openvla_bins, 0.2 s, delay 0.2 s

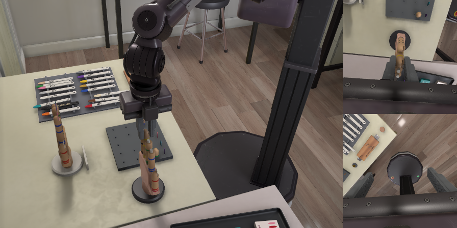R -48 -508 1314, -3 75 66, 37 -60 71, 110. L -62 45 911, -4 75 66, 94 -20 28, 16. Base. Camera 1626, 3 -75 -66

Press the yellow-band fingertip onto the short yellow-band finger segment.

128 128 128 128 128 128 255 128 128 128 128 128 128 64 128 128 128
